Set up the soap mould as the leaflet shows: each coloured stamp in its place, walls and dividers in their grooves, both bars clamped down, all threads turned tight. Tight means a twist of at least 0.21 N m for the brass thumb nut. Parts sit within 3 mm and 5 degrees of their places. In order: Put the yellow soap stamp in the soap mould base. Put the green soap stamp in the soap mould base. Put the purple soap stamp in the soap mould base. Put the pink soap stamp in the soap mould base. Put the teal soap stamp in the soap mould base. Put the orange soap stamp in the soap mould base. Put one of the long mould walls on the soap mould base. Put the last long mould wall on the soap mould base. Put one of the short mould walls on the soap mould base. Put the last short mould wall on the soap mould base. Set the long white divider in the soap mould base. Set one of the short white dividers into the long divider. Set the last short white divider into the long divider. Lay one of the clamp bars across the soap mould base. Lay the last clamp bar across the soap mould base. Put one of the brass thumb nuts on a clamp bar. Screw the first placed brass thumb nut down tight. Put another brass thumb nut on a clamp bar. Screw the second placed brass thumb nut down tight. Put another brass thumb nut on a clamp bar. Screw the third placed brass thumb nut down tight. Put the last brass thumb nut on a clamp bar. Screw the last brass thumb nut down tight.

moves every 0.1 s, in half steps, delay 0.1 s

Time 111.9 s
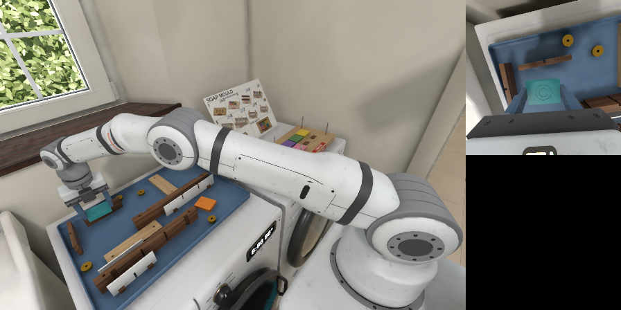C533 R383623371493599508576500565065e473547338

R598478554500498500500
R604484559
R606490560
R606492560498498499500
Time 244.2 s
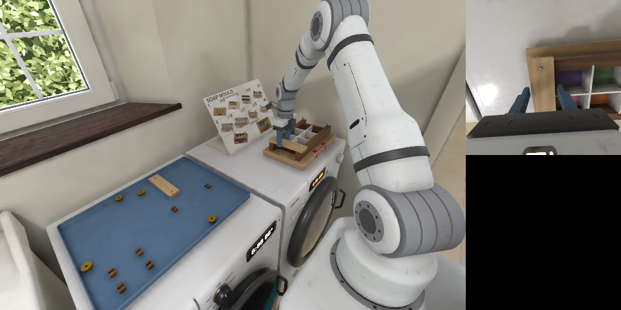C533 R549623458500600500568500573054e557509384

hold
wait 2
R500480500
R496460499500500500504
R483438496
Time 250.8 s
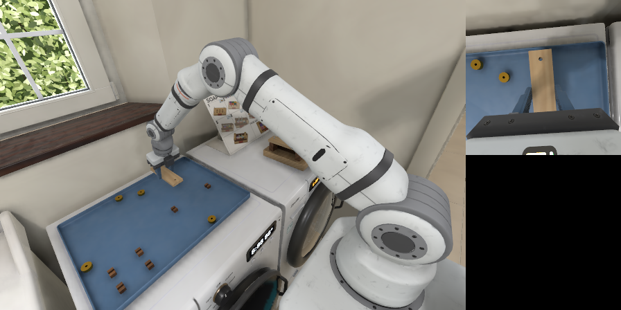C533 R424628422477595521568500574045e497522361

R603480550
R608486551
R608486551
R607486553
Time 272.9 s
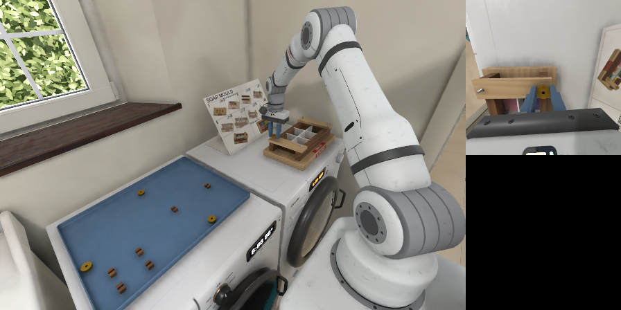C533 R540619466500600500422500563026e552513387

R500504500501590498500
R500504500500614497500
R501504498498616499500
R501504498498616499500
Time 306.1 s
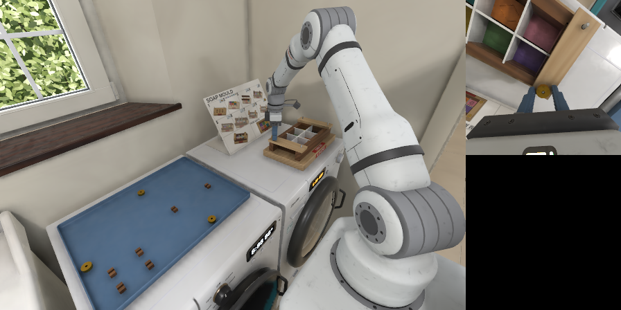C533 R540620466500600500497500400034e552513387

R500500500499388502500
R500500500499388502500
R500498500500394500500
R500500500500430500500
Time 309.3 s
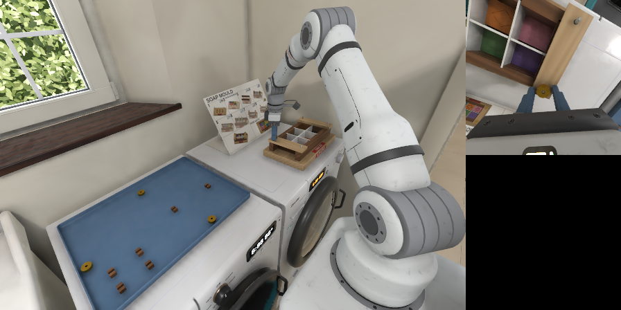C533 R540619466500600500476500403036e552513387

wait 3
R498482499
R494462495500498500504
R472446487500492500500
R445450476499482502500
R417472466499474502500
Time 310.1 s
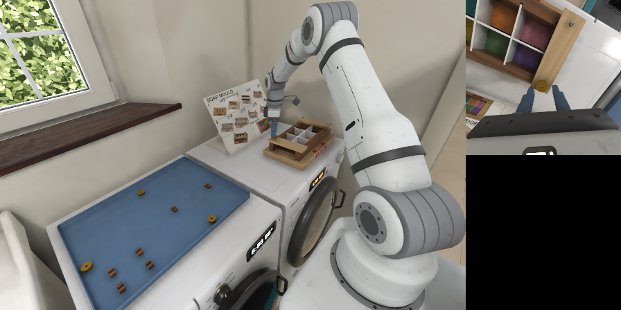C533 R538613465500600500478500402040e552510384

R402494459500468500500
R394508456500466500500
R393512455500466500500
R396512454500466500500
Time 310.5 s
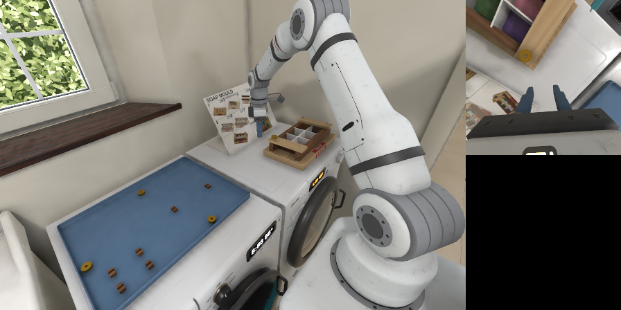C533 R519610457500600500498500400040e543507379

R394512456500466500500
R394512456499464502500
R394512456499464502500
R394512456499466502500
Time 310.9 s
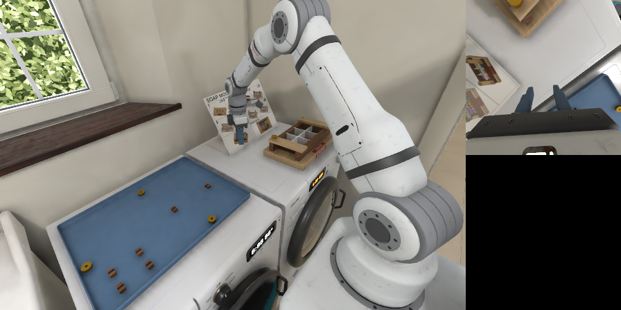C533 R498613448500600500523500403040e532507376

R393512455500466500500
R394512453500466500500
R394512456500466500500
R396512457499466502500
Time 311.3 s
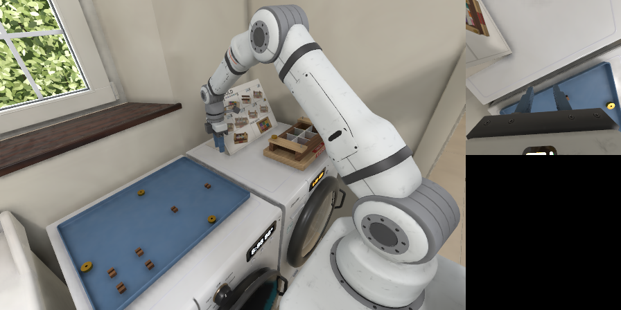C533 R476615439501600500546500411040e521511373

R394512456499466502500
R394512456499466502500
R393512455502466501500
R394512456502466501500
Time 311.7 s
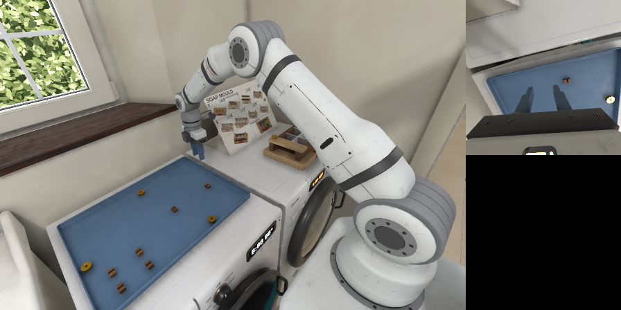C533 R454618431501600500565499424040e510517369

R394512456499466502500
R394512456499466502500
R394512456499466502500
R393512455502464501500
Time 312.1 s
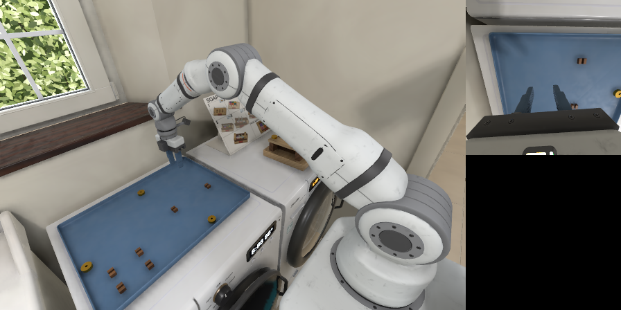C533 R433620422500600500582500442040e498526366

R394512456500466500500
R396514457500466500500
R401518461499468502500
R418528467501474506500
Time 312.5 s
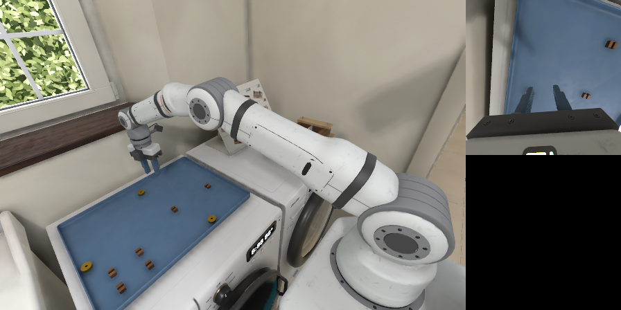C533 R411623413501600500593499464040e486543362

R442538476502482507500
R469542488
R488540496500496503500
R497528500
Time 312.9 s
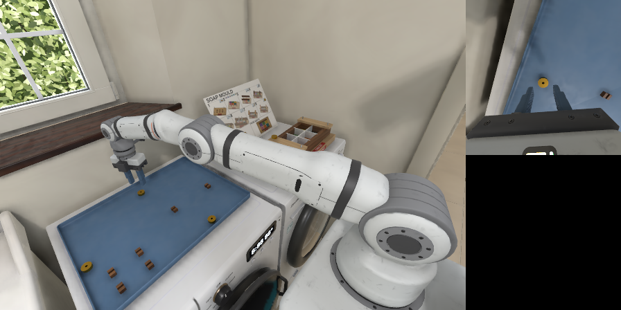C533 R398630407498600501597502477040e479562360

hold
hold
hold
R503506500500506500500
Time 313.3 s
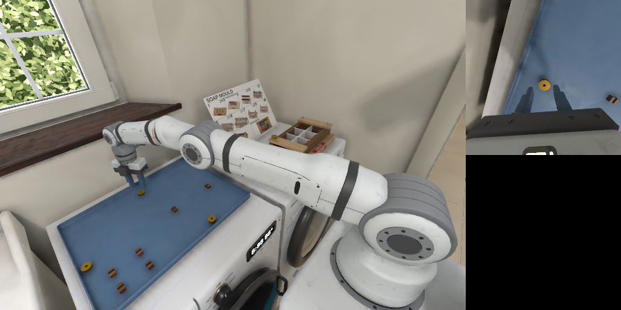C533 R398633407497600501597503478040e479564360

R503516500501510498500
R503526500
R501534498
R500532500
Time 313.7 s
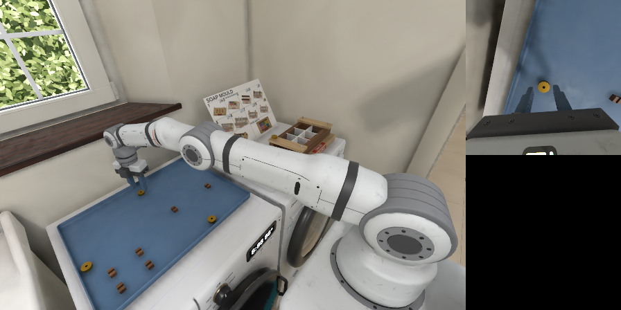C533 R398636408498600501596502473040e479565360

R500526500499500502500
R500514500
R500504500
hold
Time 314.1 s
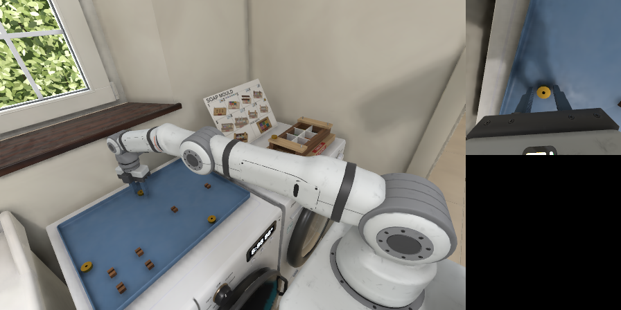C533 R398642408498600501596502473040e479568360

R500500500500500500460
R500498500
hold
hold
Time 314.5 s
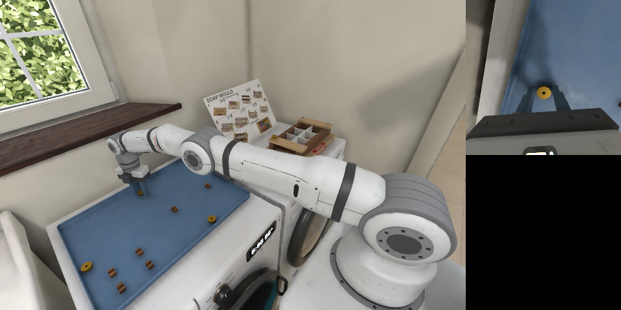C533 R398642408498600501596502473032e479568360

hold
hold
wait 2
R501480498
R503458500500498497500
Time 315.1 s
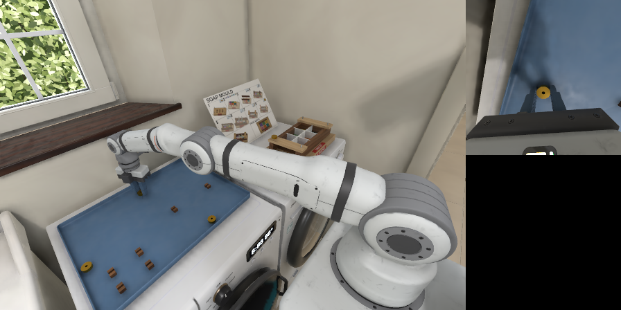C533 R398641407498600501596502473026e479568360

R513440503500494497500
R527440504498488496500
R547444509500476497500
R566456514498466499500
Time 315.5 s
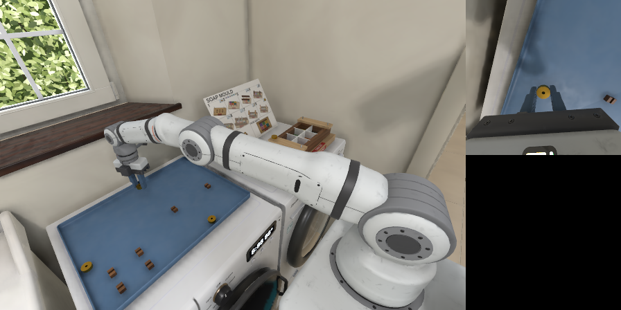C533 R401632408499600500597501477026e480559360

R587468519500456500500
R602474520500448500500
R613476522500442500500
R615478523498440499500
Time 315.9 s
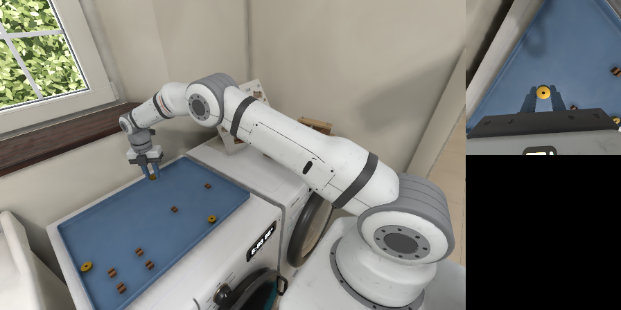C533 R417625412499600501600501506026e489535361

R616480525498440499500
R616480525498438499500
R616478525500438500500
R618478526500438500500
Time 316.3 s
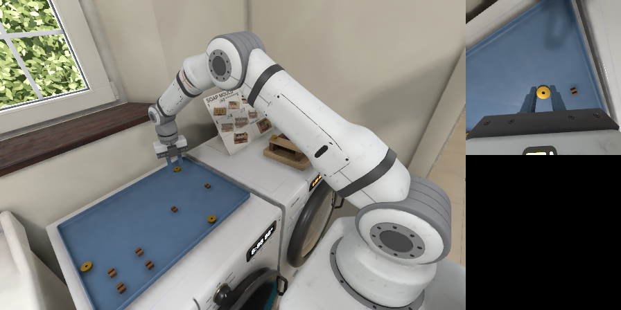C533 R440621416499600500588501547026e502518363

R616480525498438499500
R615480526500438497500
R615480526501438498500
R615478526500440500500
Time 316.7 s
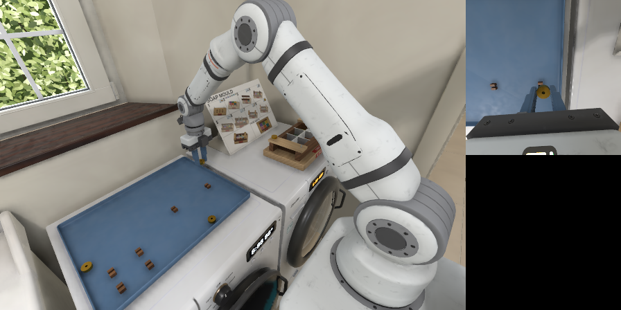C533 R464617421500600500560501580026e515507364

R616478525500440500500
R615480526500438500500
R614480525500438500500
R615480526500438500500
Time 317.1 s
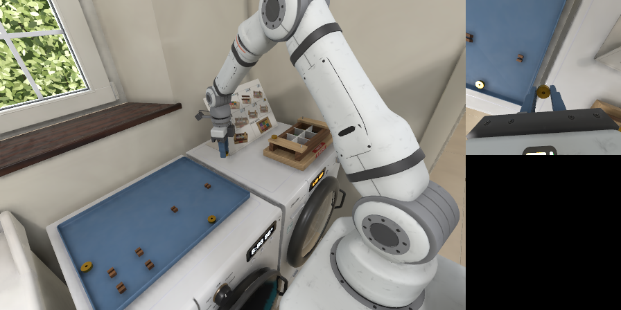C533 R487613426499600500521500598026e529499364

R616480525500438500500
R616480525498438499500
R614478525500438497500
R615480526501438498500
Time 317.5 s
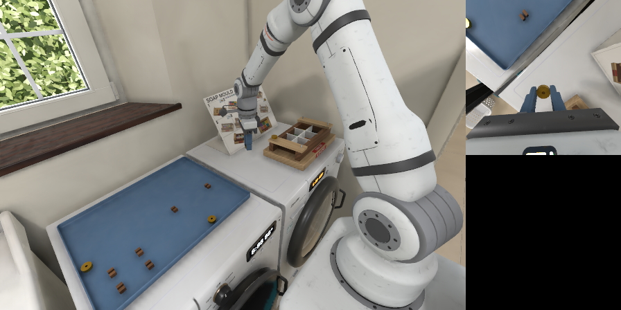C533 R511609431499600500479500598026e541494364

R615480526500438500500
R615480526500438500500
R614480528500438500500
R614480525500440500500
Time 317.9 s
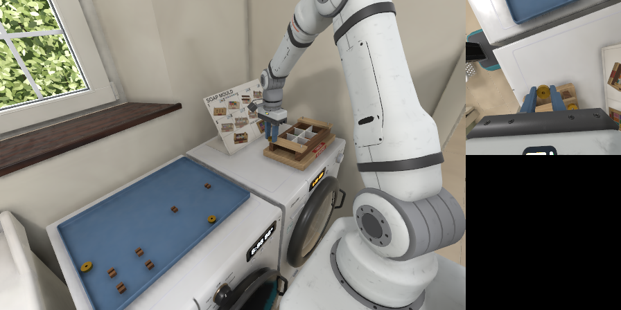C533 R534605437500600500439500580026e552492364

R609482524500442500500
R600488522500446500500
R583502518500454500500
R563518515500466500500
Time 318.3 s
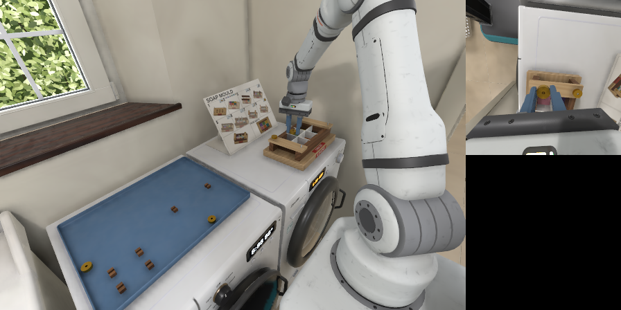C533 R556602441500600500413500549026e561491365

R535532508501480498500
R513538503
R500528500
hold
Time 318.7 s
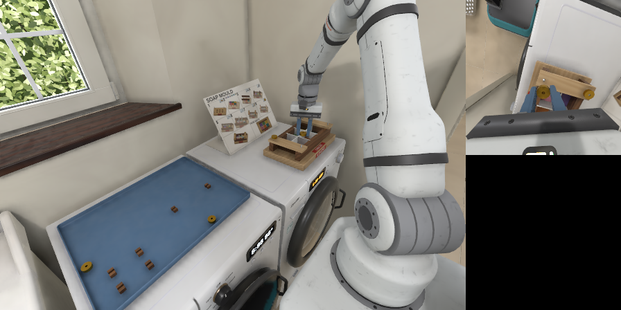C533 R565607443500600500406500534026e565494368

R498500499
hold
hold
R500512500
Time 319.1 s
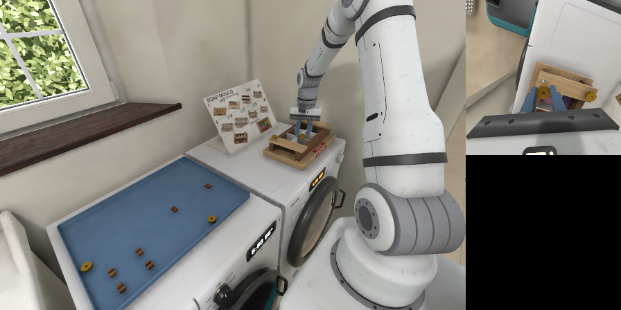C533 R565608443501600500406501534026e565494369

R498526499
R498534499
R498532499
R498524499
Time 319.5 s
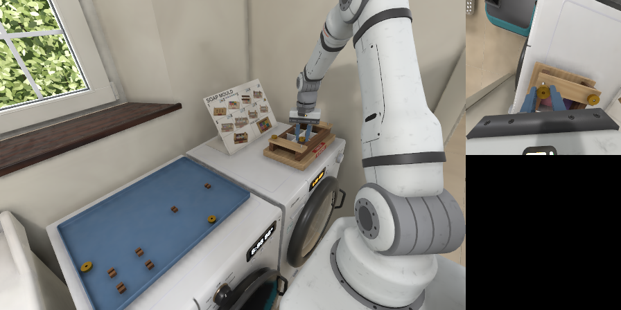C533 R565613443501600500406501534026e564496371

R500518497
R500514500
R500512500
R500512500
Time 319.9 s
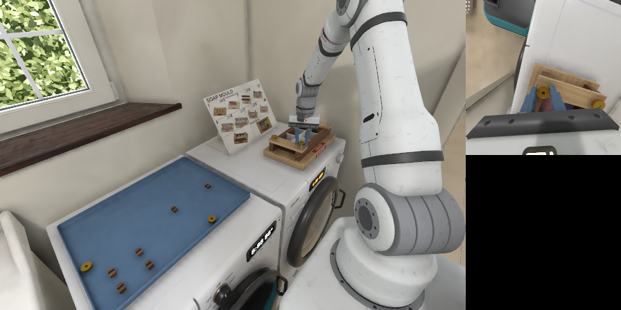C533 R564617443501600500406501534026e564497373

R500512500
hold
hold
R499504502500546500500
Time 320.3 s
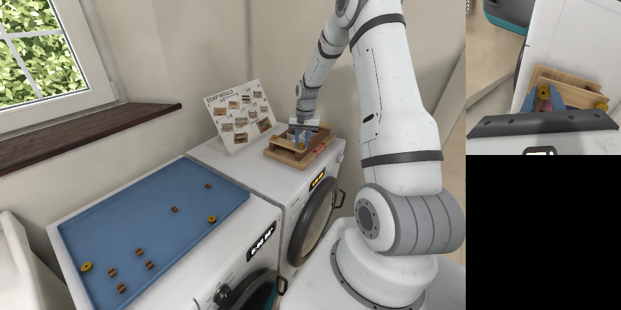C533 R564619443501600500406501534026e564498374

R499504502500590500500
R499504502500614500500
R500504500500618500500
R500504500500618500500
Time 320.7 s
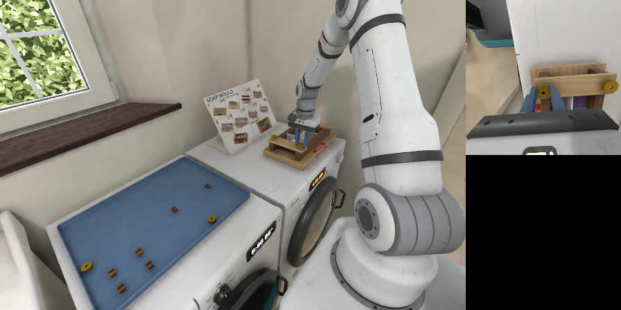C533 R564619443500600500433500574026e564498374

R500504500500618500500
R500504500500618497500
R501504498500618497500
R501504498498618499500
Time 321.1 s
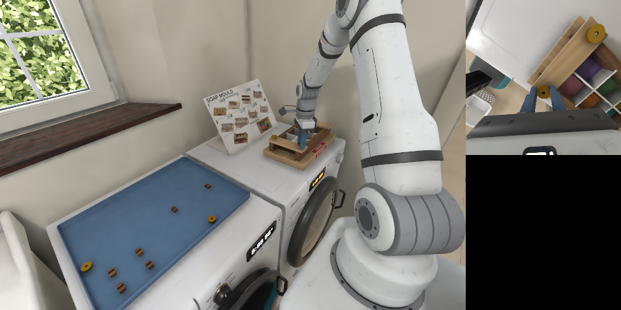C533 R564619443500600500509500600026e565498374

R501504498500618500500
R501504498500618500500
R500504497498618499500
R500504497498618499500
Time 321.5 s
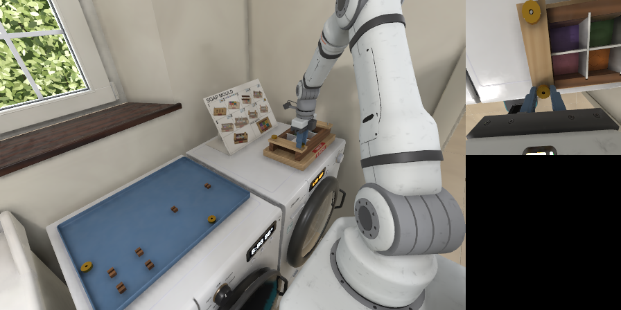C533 R564619443500600501578500562026e565498374

R500504497498618499500
R500504497500620500500
R498504496500620500500
R498504496498618499500
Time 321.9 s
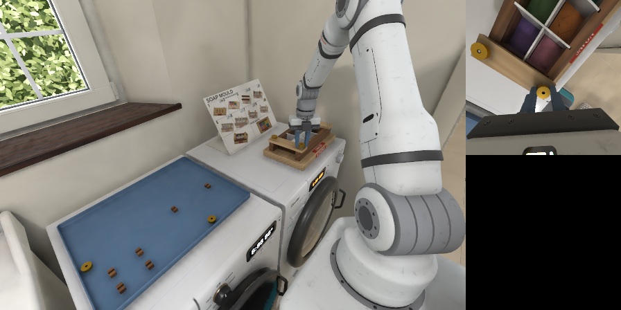C533 R565619443500600501599500485026e565498374

R498504496498618499500
R497504497498618499500
R497504497500618500500
R497504497500618500500
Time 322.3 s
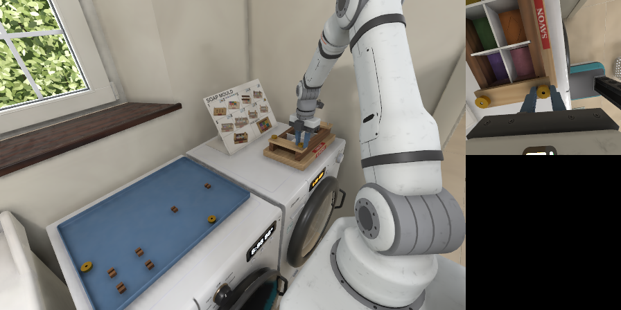C533 R565619443500600501557500418026e565498374

R497504497500618500500
R496504499500618500500
R496504499500618500500
R496502499500618500500
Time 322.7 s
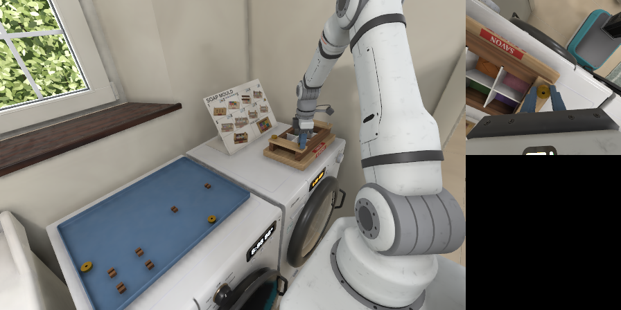C533 R565619443500600501479501402026e565498374

R497502500500618500500
R497502500500618500500
R497502500500610500500
R497502500500572500500
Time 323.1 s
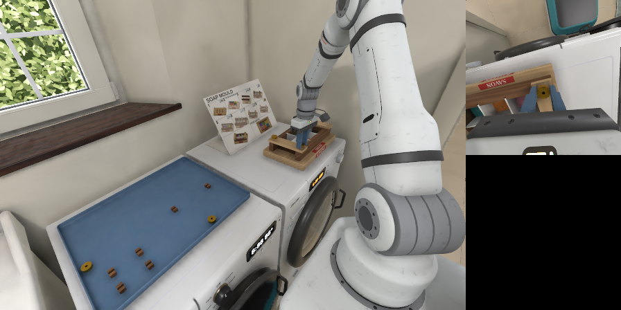C533 R565619443500600500415500448026e565498374

R497502500500532500500
hold
hold
R499502502500500500510
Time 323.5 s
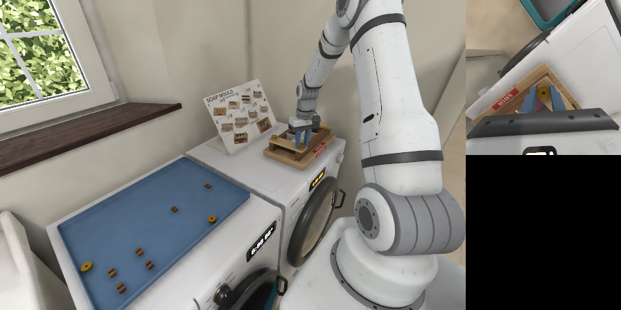C533 R565619443500600500402500478026e565498374

R499502502500500500508
hold
hold
R500500500500492500500
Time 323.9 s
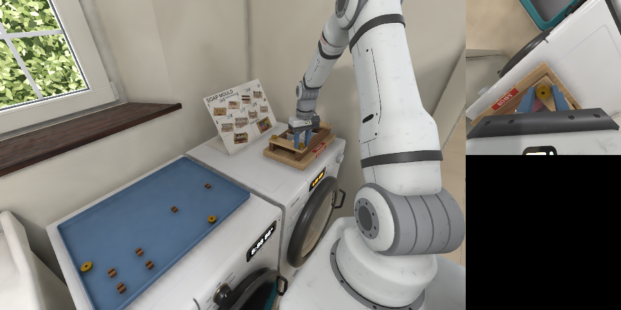C533 R564619443500600500402500478034e565498374

R500500500500456500500
R500500500500414500500
R500500500499390502500
R500500500499386502500
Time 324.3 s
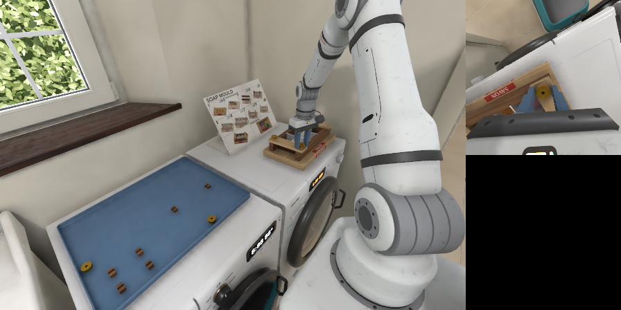C533 R564619443500600500413500451034e564498374

R500500500500384500500
R500500500502384501500
R498498499500384503500
R500500500499386502500
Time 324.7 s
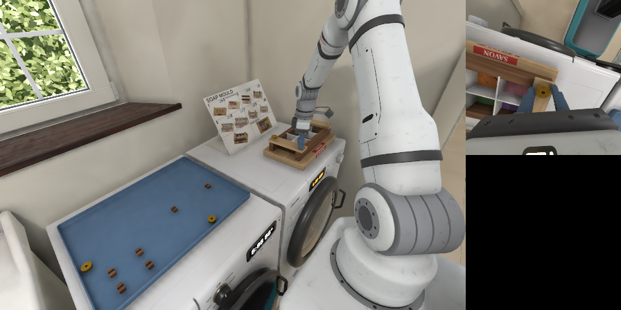C533 R564619443500600500475500403034e564498374

R500500500500386500500
R500500500500384500500
R501500498500384500500
R500500500499384502500
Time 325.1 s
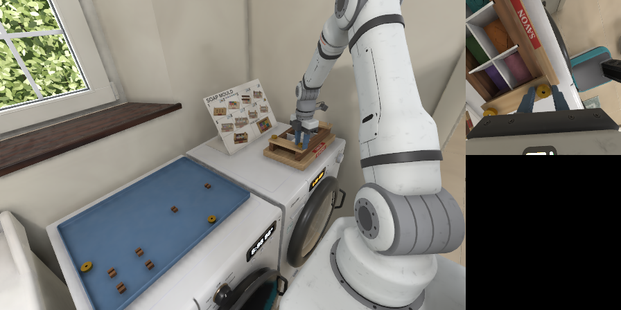C533 R564619443500600500553500415034e564498374

R500500500499386502500
R500498500500386503500
R501500498502384501500
R500500500502384501500
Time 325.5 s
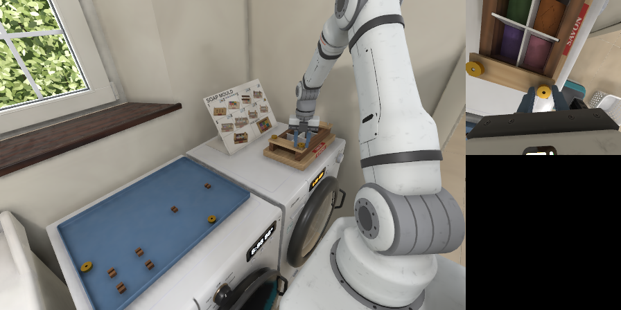C533 R564619443500600500598500479034e565498374

R500500500500384500500
R500500500500386500500
R500500500500384500500
R500500500499384502500
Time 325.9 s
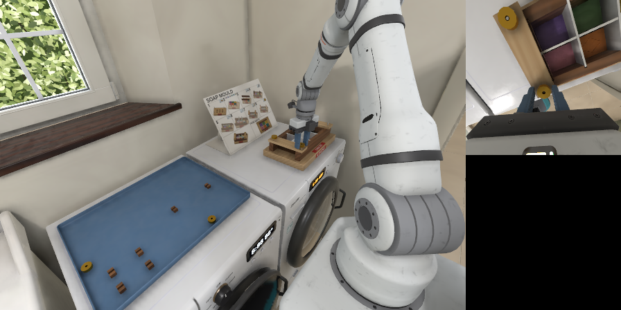C533 R564619443500600500583500556034e565498374

R500500500499384502500
R500500500502386501500
R500498500502386501500
R500498500500386500500
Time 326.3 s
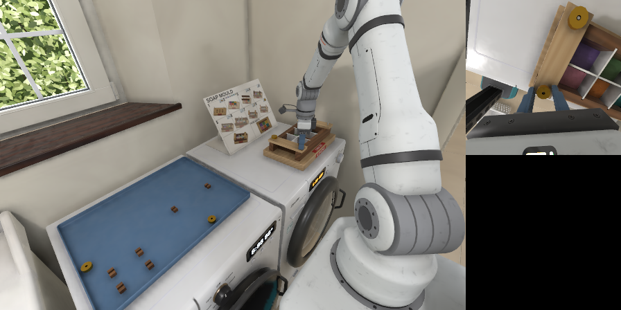C533 R564620443500600500517500599034e565498374

R500500500500384500500
R500500500500392500500
R501500498500430500500
R500500500500470500500
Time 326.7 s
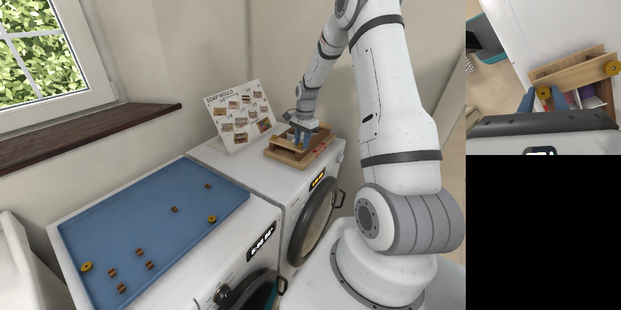C533 R564619443500600500442500581034e564498374

R500500500
R500500500500500500466
hold
hold
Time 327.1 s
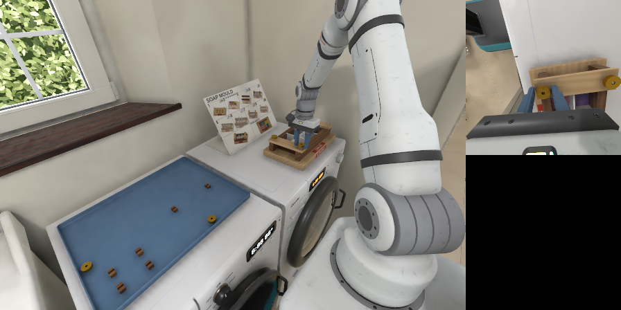C533 R564619443501600500432501573034e564498374

hold
hold
hold
R500498500500508500500
R500498500500546500500
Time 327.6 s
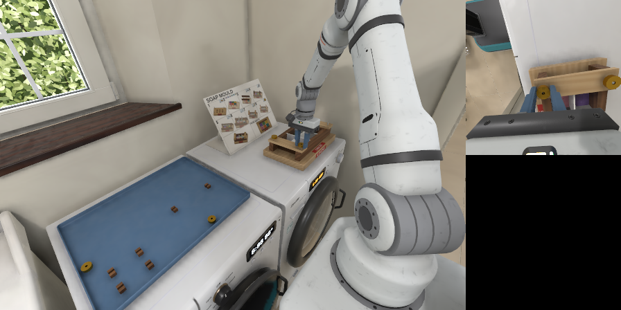C533 R564620443501600500432501573026e564498374

R500498500500586500500
R500498500500610500500
R500498500500614500500
R500498500501616498500
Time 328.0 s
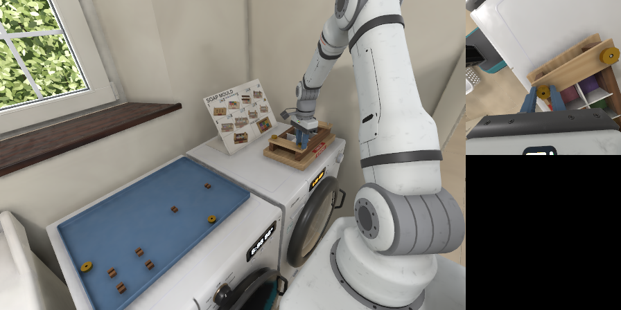C533 R564620443500600500475500597026e565498374

R500498500500616497500
R501498498498616499500
R501498498500614500500
R500498497500614500500
